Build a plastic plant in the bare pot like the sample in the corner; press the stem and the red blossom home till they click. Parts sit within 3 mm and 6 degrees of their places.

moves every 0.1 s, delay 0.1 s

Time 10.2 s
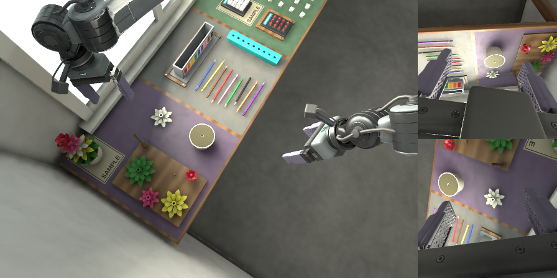C574 R436664324524593472403525503094e493616390 L559670294466594508435483426094e648572296

hold
B500500503
B500498510
B501497519
B501495528
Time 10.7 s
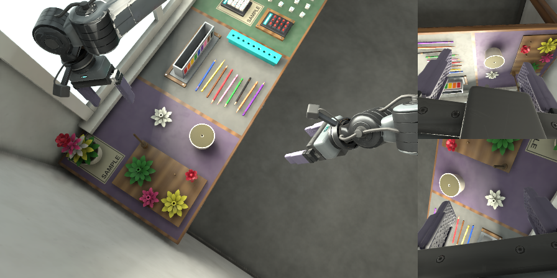C574 R438664321524593473403525500094e493616388 L561670294466594507438483424094e651572298

B501494537
B501492546
B502491553
B502490560
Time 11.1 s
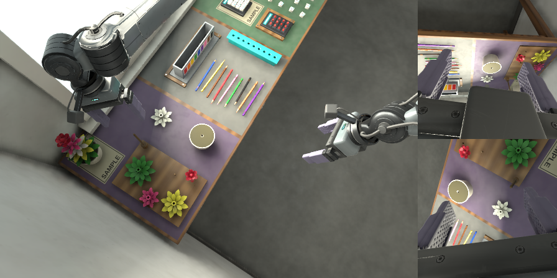C574 R448664305528593476404525487094e493616379 L574670295466594502449483416094e662572312

B503489566
B503488570
B503488574
B503488577
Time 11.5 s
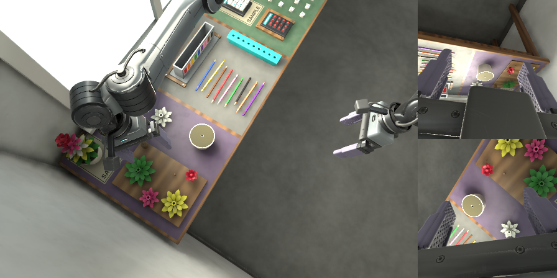C574 R469664283532593483409525467094e496616365 L594670301466594494468483407094e676572336

B503487579
B503487578
B503487577
B503488576
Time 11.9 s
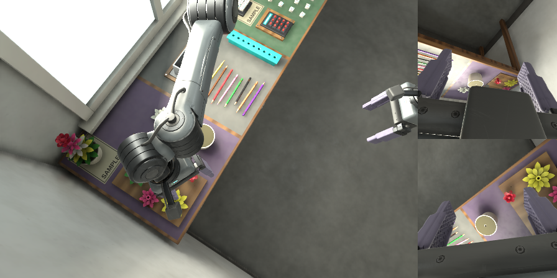C574 R497664264536593492420526445094e504616351 L614670312468594486492483402094e685572366

B503488573
B502489568
B502490563
B502490557
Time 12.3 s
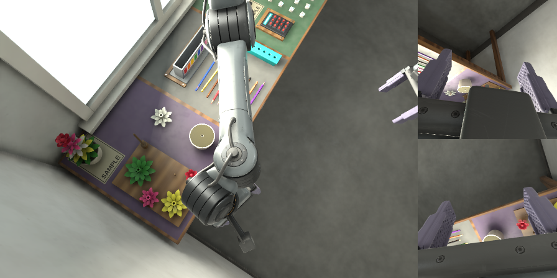C574 R525664254536593499434525430094e513616340 L629670326472594480513483402094e687572394

B502491550
B502493543
B501495535
B501496525
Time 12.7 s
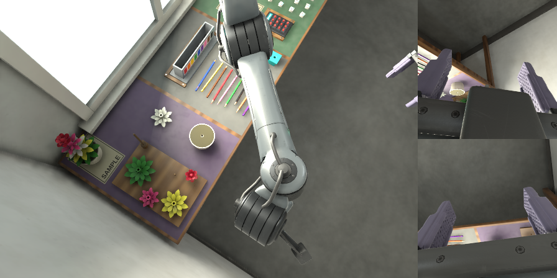C574 R544664250536593504444525421094e520616334 L637670336475594476526483405094e685572412

B500497515
B500499506
hold
hold
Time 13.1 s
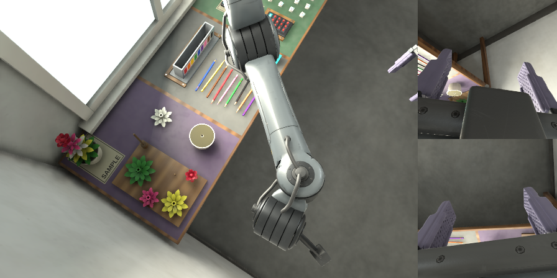C574 R548664250536593505446525420094e522616333 L638670338476594476529483406094e684572415

hold
hold
hold
R492500503493490505460
R483501507486479511460
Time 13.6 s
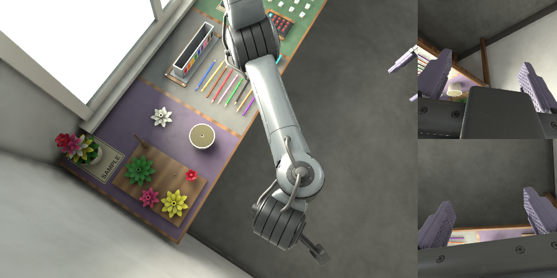C574 R547663250533594503451520415094e520617335 L639670338476594475529483406094e684572415

R473503511482468516460
R469502512480460520460
R467501513481456522500
R467500514483455523500
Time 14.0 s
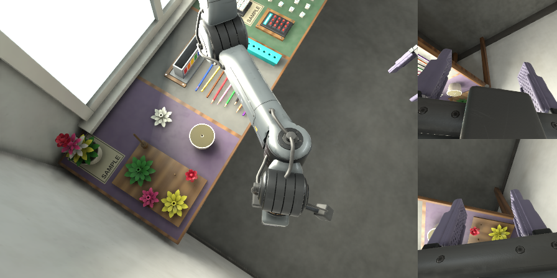C574 R533664256507599486506486401054e501626345 L638670338476594476529483406094e684572415

R467500514486455524500
R467500514489454525500
R467500515492454526500
R467501516495455527500
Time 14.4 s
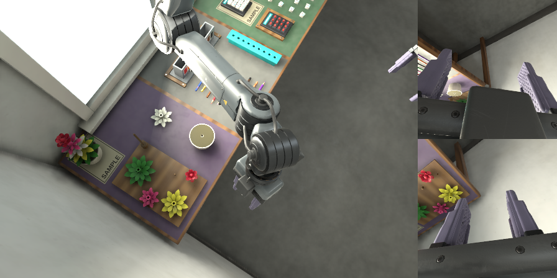C574 R519664262486593465574486435050e472625353 L638670338476594476529483406094e684572415

R466501516498455528500
R466501516500455528500
R466502517503456529500
R465504518505457530500
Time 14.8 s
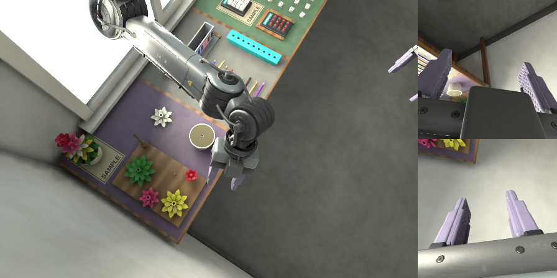C574 R503665270476584451596527499050e446613353 L638670338476594476529483406094e684572415

R464505518507458530500
R463506520509458531500
R463507521511458531500
R463508520512460530500
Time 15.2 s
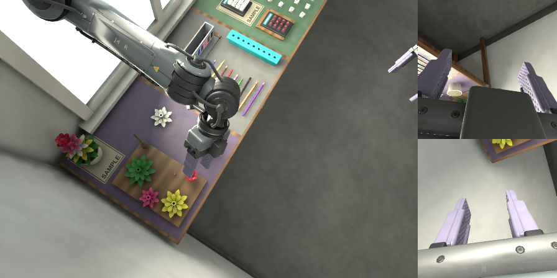C574 R487667279472578444554561558050e427590345 L638670338476594476529483406094e684572415

R466510519512465527500e485447466
R469510517511469523500e493455471
R468512518512470522500e495465483
R464517524514468523500
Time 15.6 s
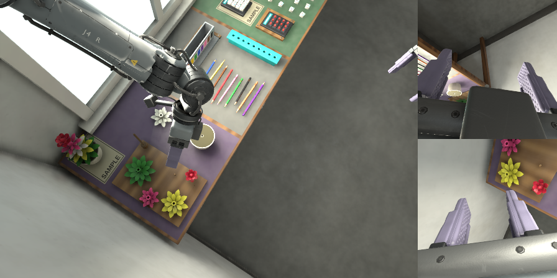C574 R472672287471578444492557582050e422569333 L638670338476594475529483406094e684572415

R458521526516464524500
R453525529517461525500
R451529530517461523500
R454532529516464520500
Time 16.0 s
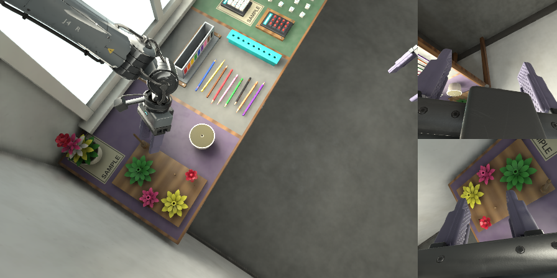C574 R452683300474581448431522569050e419562334 L638670338476594476529483406094e684572415

R462528524513471515500
R473521518509480510500
R485512509505490505500
R496504503502497502500
